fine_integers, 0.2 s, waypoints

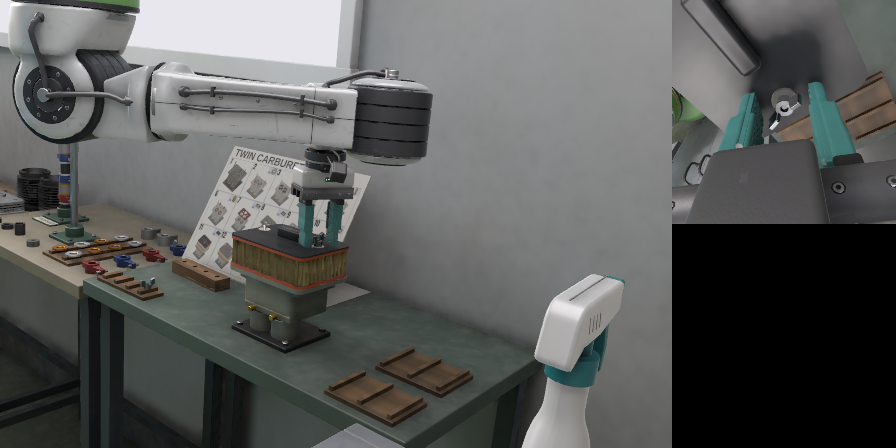R 752 -33 995, 0 0 -100, 92 -39 0, 40. Base. Camera -104 -782 1306, 75 62 -24, 65 -75 8
75218,-3260,99491,-26207,-17311,40,3961,0,0,0

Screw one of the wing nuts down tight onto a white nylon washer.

75230,-3326,99522,-16186,-26911,42,3960,-3,-1,1
